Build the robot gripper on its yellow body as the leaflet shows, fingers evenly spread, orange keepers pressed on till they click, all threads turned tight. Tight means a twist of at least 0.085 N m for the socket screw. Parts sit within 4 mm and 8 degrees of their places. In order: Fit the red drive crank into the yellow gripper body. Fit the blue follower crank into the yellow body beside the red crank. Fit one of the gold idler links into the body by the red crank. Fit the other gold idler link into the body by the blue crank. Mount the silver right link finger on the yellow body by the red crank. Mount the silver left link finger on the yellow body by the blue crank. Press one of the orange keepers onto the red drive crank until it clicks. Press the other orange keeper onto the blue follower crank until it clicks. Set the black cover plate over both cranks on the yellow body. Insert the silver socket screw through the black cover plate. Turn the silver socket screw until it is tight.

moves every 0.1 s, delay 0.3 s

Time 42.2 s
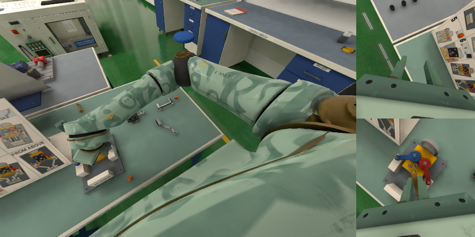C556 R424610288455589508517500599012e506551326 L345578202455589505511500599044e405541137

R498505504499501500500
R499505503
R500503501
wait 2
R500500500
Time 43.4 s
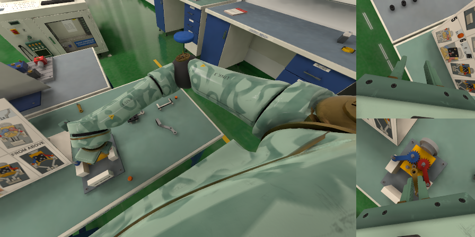C556 R424613290455589507517501598012e506552326 L345578202455589505511500599044e405541137

R500504500
R500505500
R500505500
R500505500
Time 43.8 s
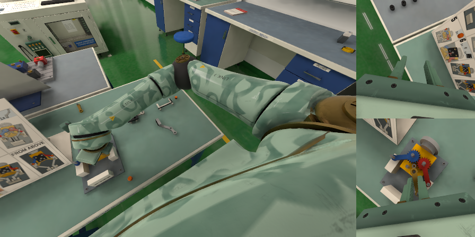C556 R424614289455589507517501598012e506554326 L345578202455589505511500599044e405541137

R500505500
R500505500
R500504500
R500503500
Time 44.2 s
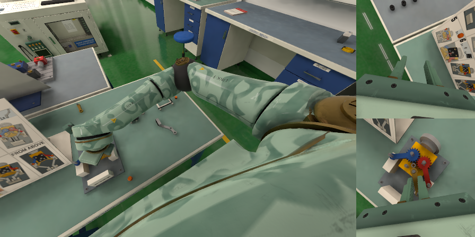C556 R424617289455589507517501598012e506555325 L345578202455589505511500599044e405541137

R500502500
hold
R500502500500500501500
hold
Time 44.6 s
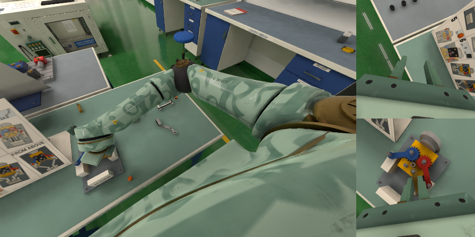C556 R424618289456589507517501598012e506556325 L345578202455589505511500599044e405541137

hold
R500502500500500500510
R500502500500500500506
hold
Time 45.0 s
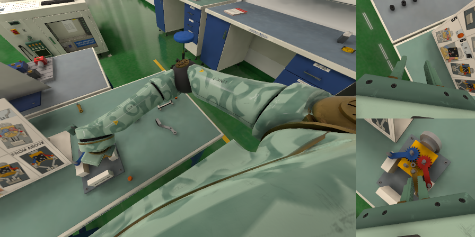C556 R424618289455589507517501598012e507556325 L345578202455589505511500599044e405541137

hold
hold
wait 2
R500494500
R501487500
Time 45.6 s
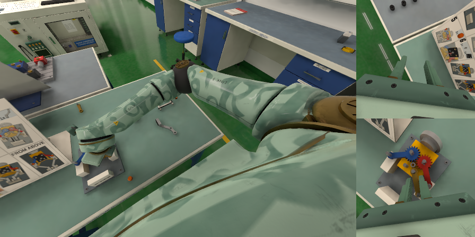C556 R424619289455589507517501598018e507557325 L345578202455589505511500599044e405541137

R501479500
R500473500
R500470500
R500472500
R501483500
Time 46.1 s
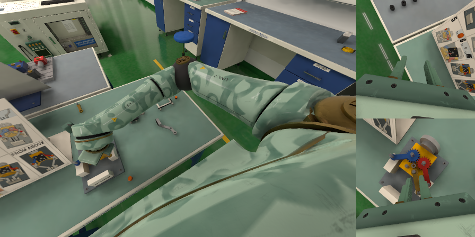C556 R424614289455589507517501598018e507553326 L345578202455589505511500599044e405541137

hold
hold
hold
B501500503
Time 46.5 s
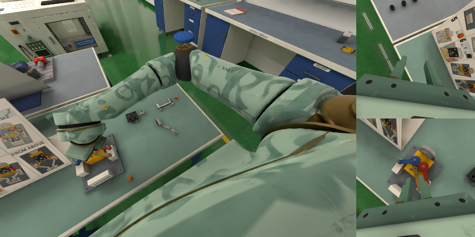C556 R424603289455589507517501598018e506547327 L345578202455589505511500599044e405541137

B503500511
B507501523
B510502534
R499500500 B513502545
B517503556
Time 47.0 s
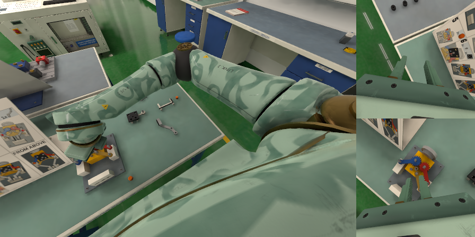C556 R424603289455589507517501598018e506547327 L345578202455589505511500599044e405541137

B519504563
B520504569
B521505574
B522505576
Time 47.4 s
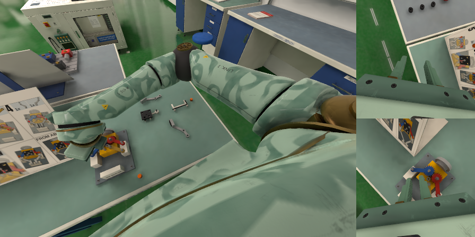C556 R424603289455589507517501598018e506547328 L345578202455589505511500599044e405541137

B522505576
B522505575
B521504569
B519503564
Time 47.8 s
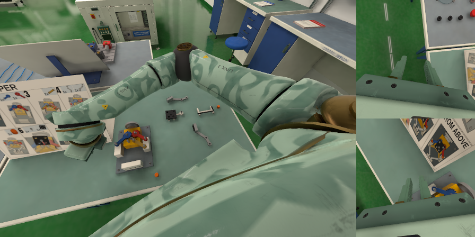C556 R424603289455589507517501598018e506547327 L345578202455589505511500599044e405541137

B517503557
B514503547
B511502537
B507501525
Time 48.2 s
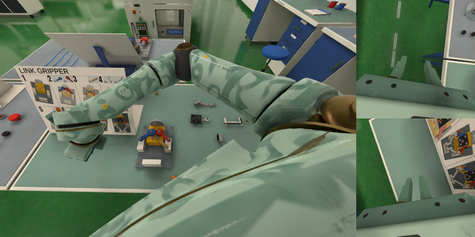C556 R424603289455589507517501598018e507547327 L345578202455589505511500599044e405541137

B504501513
hold
hold
hold
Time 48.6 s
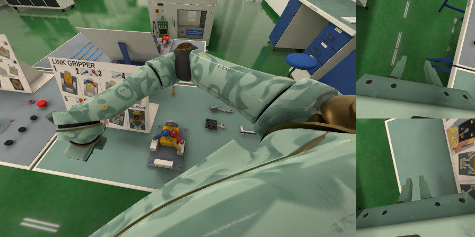C556 R424603289455589507517501598018e507547327 L345578202455589505511500599044e405541137

R503499499500500500526
R514500497501498499500
R529500495502496498500
R544500493503493498500
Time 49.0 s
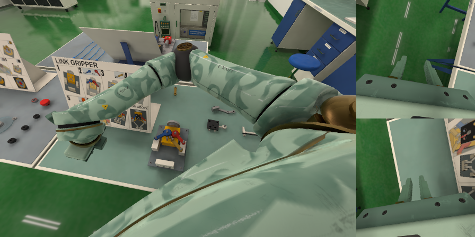C556 R424603289455589507517501598018e506547327 L345578202455589505511500599044e405541137

R553501491504490496500
R549501492506485494500
R539502498508480492500
R529502514508477491500
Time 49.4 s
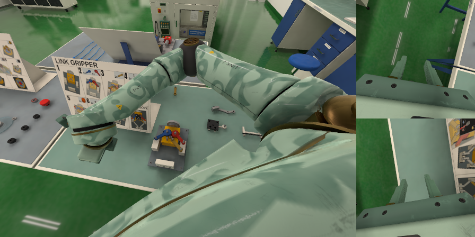C556 R436603287456589507511498599044e512545332 L345578202455589505511500599044e405541137

R524502532508476490500
R525501545506480492500
R527500551504484494500
R530500551504486495500
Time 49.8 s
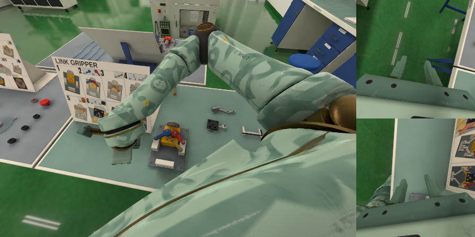C556 R453603288463593506483487598044e521538337 L345578202455589505511500599044e405541138

R534501550504486495500
R538501546504485495500
R541500543504483494500
R544500539504481493500
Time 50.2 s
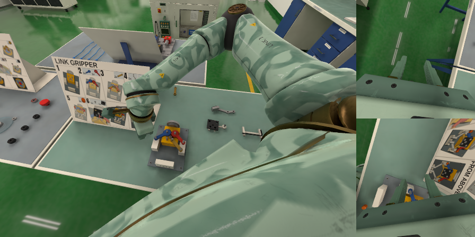C556 R465604309471596504456483588044e540531342 L345578202455589505511500599044e405541137

R545500538504479493500
R539500540503478493500
R530500545503479492500
R517500552502480493500
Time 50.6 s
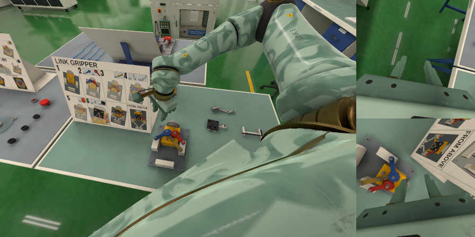C556 R483604328478598503434483573044e561527342 L345578202455589505511500599044e405541137

R507500557502481494500
R504501560502482494500
R504502560502484494500
R503506559501485495500
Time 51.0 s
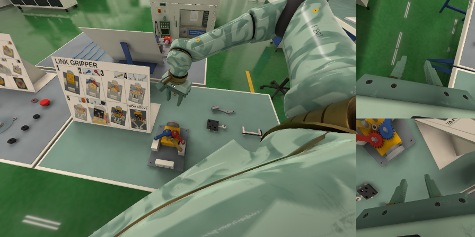C556 R496604351488599501411489544044e569524341 L345578202455589505511500599044e405541137

R503512557501485496500
R502525551501487496500
R501535542501489497500
R500535525501492498500
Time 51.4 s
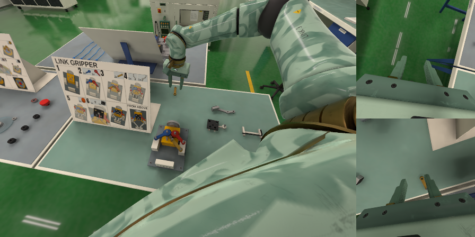C556 R498606374494600500403495524044e560526342 L345578202455589505511500599044e405541137

R500528510501495498500
R500515502501497499500
R499505500
hold
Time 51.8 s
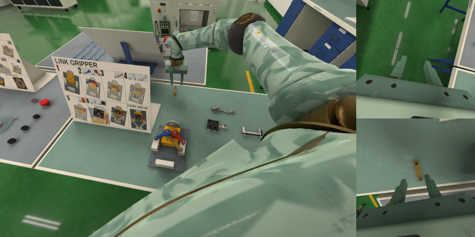C556 R500618391499600499400499508044e546537343 L345578202455589505511500599044e405541137

hold
hold
R500500499
R498501498
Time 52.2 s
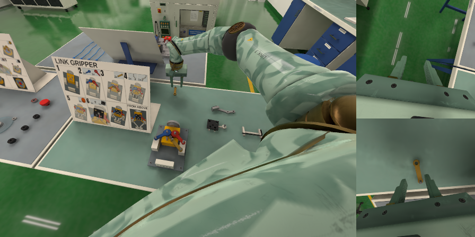C556 R499622392500600499400500505044e544540343 L345578202455589505511500599044e405541137

R495503497
R494507497501500500481
R496512498
R498515498
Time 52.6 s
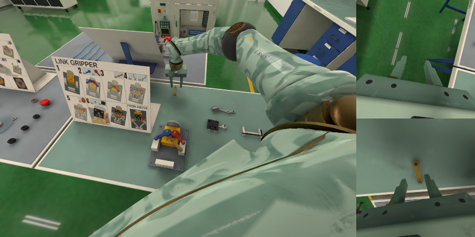C556 R499623392500600500400500505044e544541343 L345578202455589505511500599044e405541137

R499515499
R500512500
R500507500
R500503500
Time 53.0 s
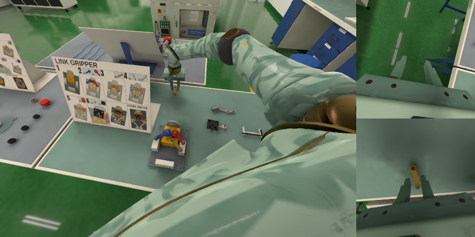C556 R497628391500600500400500505025e542544342 L345578202455589505511500599044e405541137

hold
hold
R500500499500500500475
hold
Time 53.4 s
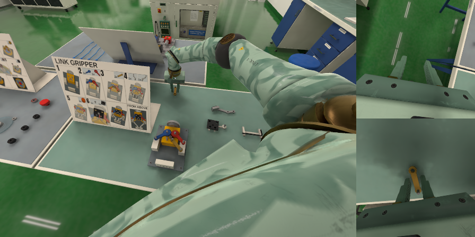C556 R497631391500600501400500505025e540546342 L345578202455589505511500599044e405541137

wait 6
R500499499
R499499499
hold
hold
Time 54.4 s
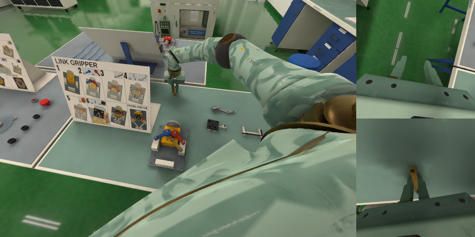C556 R497631391500600501400500505012e540546342 L345578202455589505511500599044e405541137

hold
R501492500
R501482500
R500470500
R501460499
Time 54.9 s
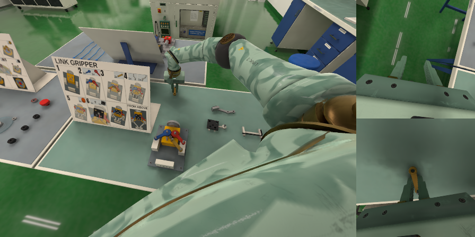C556 R497631391500600500400500505012e540546342 L345578202455589505511500599044e405541137

R501449499
R501444500
R500453500
R500468499
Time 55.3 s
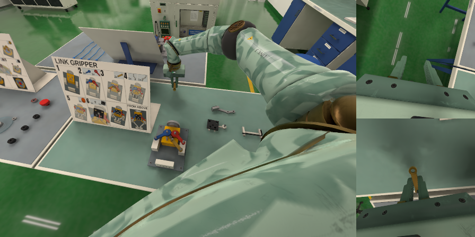C556 R497619391500600501400500505012e544538343 L345578202455589505511500599044e405541137

R500483500
hold
hold
hold
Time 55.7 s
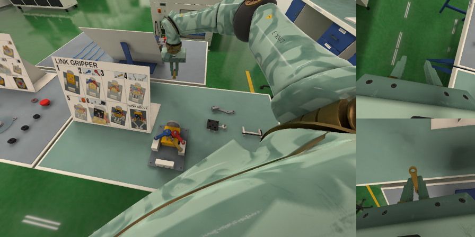C556 R497600391500600501400499505012e547527343 L345578202455589505511500599044e405541137

B500502498
B499510491
R500499499 B498520481
B498528471
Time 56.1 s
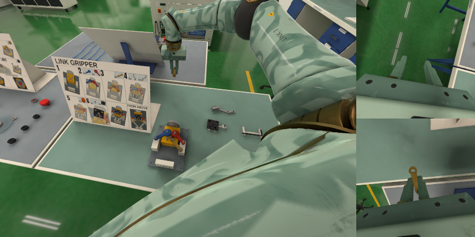C556 R497598391500600500400500505012e547526342 L345578202455589505511500599044e405541137

B497536463
B497541458
B497544455
B497542457
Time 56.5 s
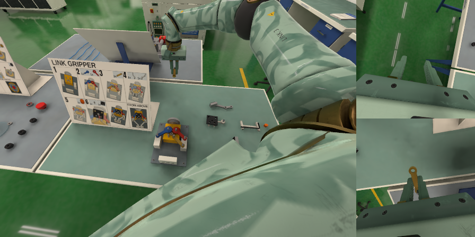C556 R497598391500600500400500505012e547526344 L345578202455589505511500599044e407541137

B497539460
B497535465
B497527472
B498517482
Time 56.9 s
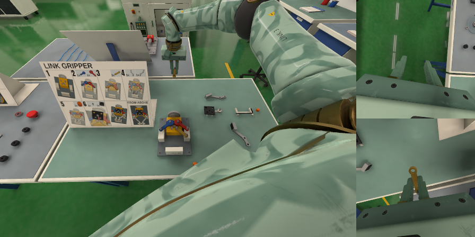C556 R497598391500600500400500505012e548526345 L345578202455589505511500599044e408541137

B499508492
hold
hold
hold
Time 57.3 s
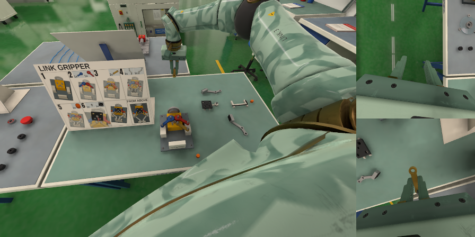C556 R497598391500600501400500505012e548526343 L345578202455589505511500599044e406541138

hold
R499500490500508500500
R499500481501518500500
R499500474502526501500
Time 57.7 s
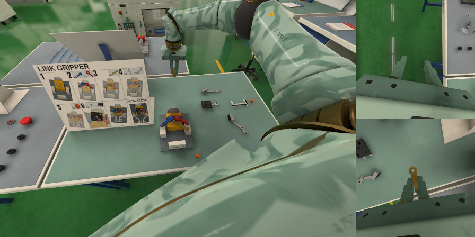C556 R497598391500600500400500505012e548526342 L345578202455589505511500599044e405541137

R498500471502531503500
R498501472503534504500
R498501475503534505500
R498501477504533506500
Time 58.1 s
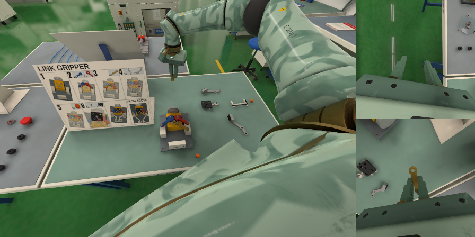C556 R496599380498600503408497540012e555523342 L345578202455589505511500599044e405541137

R499500479504532506500
R499500479503532508500
R498500480503532509500
R499501481502533509500
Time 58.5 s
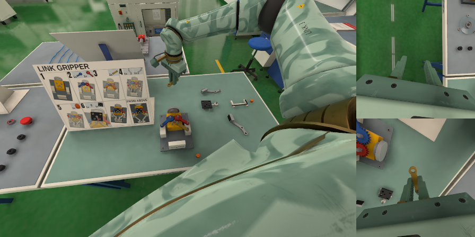C556 R495599371494599510435488575012e561523342 L345578202455589505511500599044e405541137

R499501481501533510500
R498501481500532510500
R498500481499533510500
R499500481498533510500
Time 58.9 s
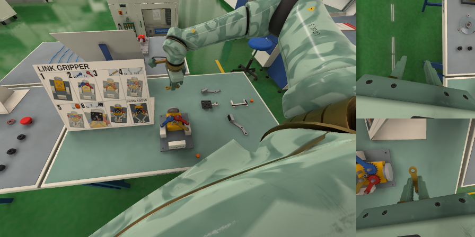C556 R494600363488597519480479596012e567524341 L345578202455589505511500599044e405541137

R499501480496534510500
R498501480494534509500e500506501
R499501481492533508500e498506501
R498500482491533506500e497506501
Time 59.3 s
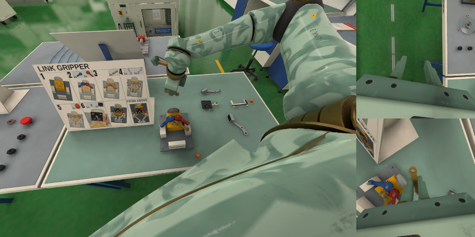C556 R493600355484596524532482593012e571527341 L345578202455589505511500599044e405541137

R499500481490533505500e495506501
R499501480490532503500
R499503481490532502500
R497502482490532501500
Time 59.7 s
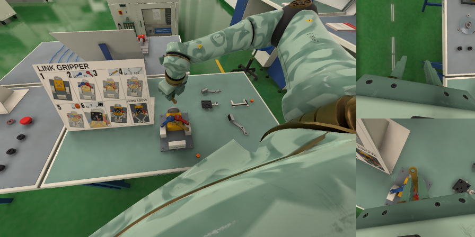C556 R492601346485597521575498566012e571530341 L345578202455589505511500599044e405542137

R497502481490532500500
R498502481491532499500
R497503481492532498500
R495505481493533498500
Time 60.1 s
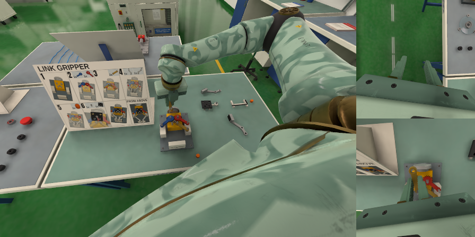C556 R491602338490599512597507523012e567533342 L345578202455589505511500599044e405541137

R495507480494533498500
R495511479495533498500e486513501
R496515478496532498500e487515500
R501517481497527499500e494517499
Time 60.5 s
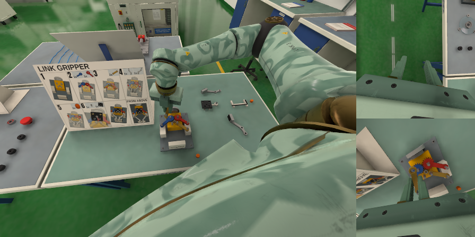C556 R490604330496600504596505472012e562538343 L345578202455589505511500599044e405541137

R505516486499519500500
R505509492500509500500
R502502497
R500500499500501500500
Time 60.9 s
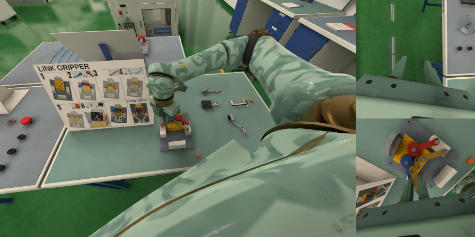C556 R489610321499600500575500434012e557544343 L345578202455589505511500599044e405541137

R500500500
hold
hold
hold
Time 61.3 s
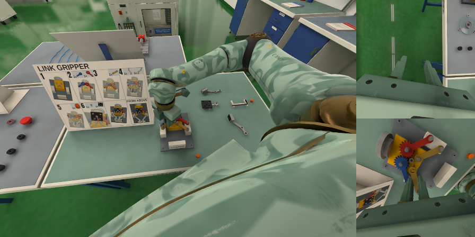C556 R490612320499600500571501430012e558547342 L345577202455589505511500599044e405541137

R500503499500500499500
R500506498
R500505499
hold
hold
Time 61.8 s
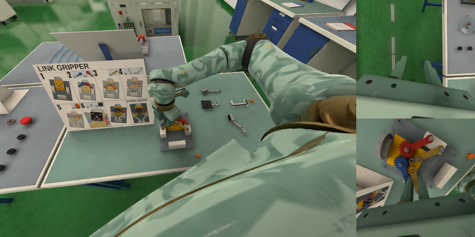C556 R490613320500600500571500430012e557547342 L345577202455589505511500599044e405541137

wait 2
R500501499
R500502499
R500503499
R500503500
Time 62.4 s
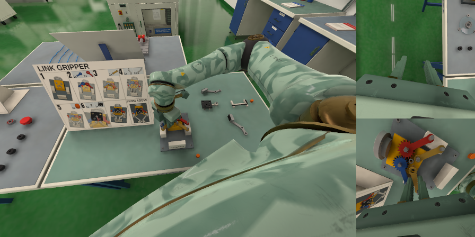C556 R490614319500600500571500430012e557548342 L345577202455589505511500599044e405541137

R500504500
R500505500
R500505500
R500504500
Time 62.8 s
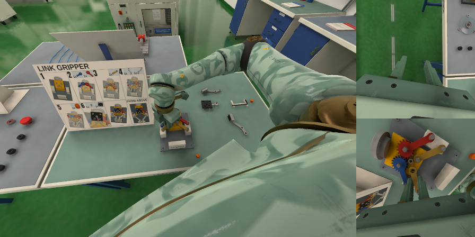C556 R490615319500600500571500430012e557549342 L345577202455589505511500599044e405541137

R500504499
R500505499
R500505500
R500504500
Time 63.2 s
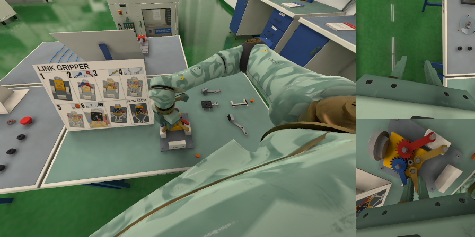C556 R490618319500600500571500430012e556550342 L345577202455589505511500599044e405541137

hold
hold
hold
R500500500500501500510
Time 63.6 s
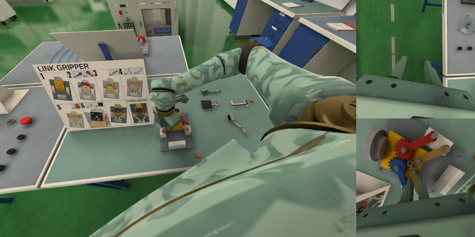C556 R490620319500600500571500430012e556551342 L345577202455589505511500599044e405541137

R500500500500501500505
hold
hold
hold
hold
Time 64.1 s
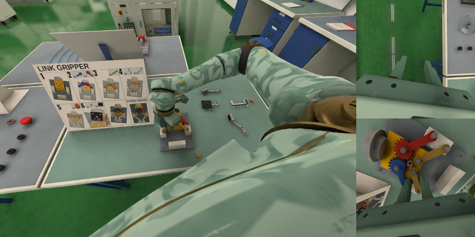C556 R489620319500600500571500429020e556551342 L345577202455589505511500599044e405541137

hold
hold
R501499499
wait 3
R500494500
R501486500
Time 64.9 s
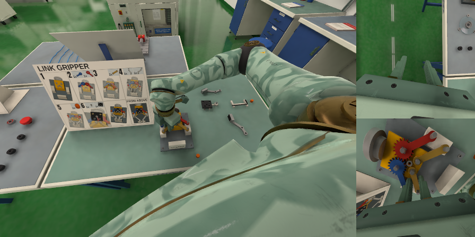C556 R490620319500600500571500429017e556551342 L345577202455589505511500599044e405541137

R501476500
R501470501
R503475511501501499500
R507483522501504499500
R518490533502507499500
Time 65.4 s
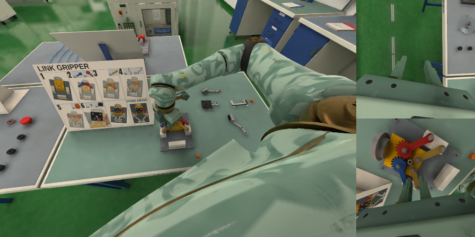C556 R490614319500600500571500429017e557548342 L345577202455589505511500599044e405541137

R528493542504509500527
R532496545508511503500
R533498546512513505500
R532499543514513507500
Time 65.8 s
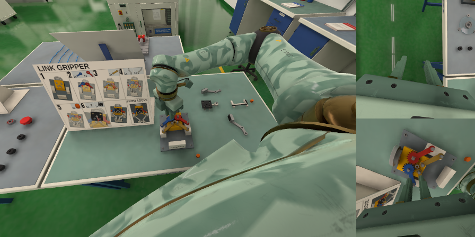C556 R494606328501600502566501425017e563542342 L345578202455589505511500599044e405541137

R532499541516513508500e540498483
R535500537515515507500e539499481
R541500534512517505500e538500479
R544500526504517501500e529498482
